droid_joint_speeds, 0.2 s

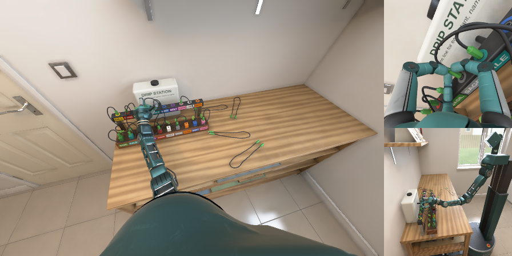R joints -15 30 66 32 28 141, 766 114 198, 98 -4 -18, -18 -2 -98, 8, tips 0 -9 134, 13 8 140, -10 6 140. Torso joints 639. Base. Camera 102 -19 709, 62 -15 -77, -24 -97 0

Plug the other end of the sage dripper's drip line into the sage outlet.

[-0.01, -0.01, -0.12, -0.09, 0.11, 0.10, 1.00, 0.000, 0.000, 0.000, 0.000, 0.000, 0.000, 0.000, 0.000, 0.000, -0.001, 0.000, 0.000, 0.00]
